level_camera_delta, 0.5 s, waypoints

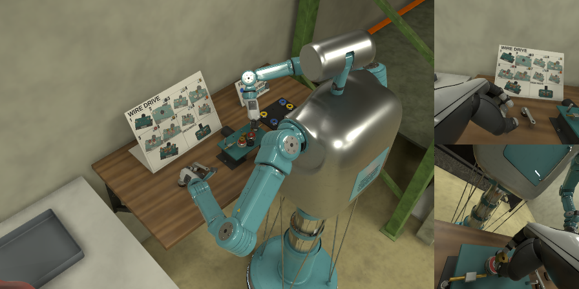R 160 1325 1337, 1 100 0, 10 0 -99, 10, tips 15 29 124, 16 63 125, 7 45 63. L -77 1304 1057, 34 67 66, 89 0 -46, 22, tips 15 -29 125, 24 -66 126, 6 -65 126. Base. Camera 1461, 0 73 68, 100 0 0

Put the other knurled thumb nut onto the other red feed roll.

R494505496500499500490t501510497i501491497m500500500 L500500500500500500501t500500500i500499500m500500500 B500500500
